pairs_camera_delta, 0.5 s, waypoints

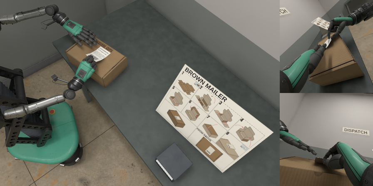R -255 -181 1072, 26 -59 76, 48 -61 -64, 0, tips 16 44 124, 17 54 124, 6 45 63, -10 43 56, -22 41 51. L -333 -278 1161, 20 58 79, -86 -28 43, 30, tips 55 -104 74, 27 -143 97, 4 -154 102, -18 -145 97, -40 -123 85. Base. Camera 1794, 2 -49 -87

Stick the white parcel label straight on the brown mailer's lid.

R: position x=+0 y=+1 z=+2 rotation rx=-0.5 ry=+0.1 rz=-0.8 thumb thumb_x=+2 thumb_y=+7 thumb_z=-2 index index_x=+0 index_y=-7 index_z=-3 ring ring_x=+0 ring_y=+0 ring_z=+0 little little_x=+1 little_y=-1 little_z=+1 | L: position x=+0 y=+0 z=+0 grip=+1 thumb thumb_x=+0 thumb_y=+0 thumb_z=+0 index index_x=+0 index_y=+0 index_z=+0 middle middle_x=+0 middle_y=+0 middle_z=+0 ring ring_x=+0 ring_y=+1 ring_z=+0 | base forward=+0 left=+0 turn_left=+0.0
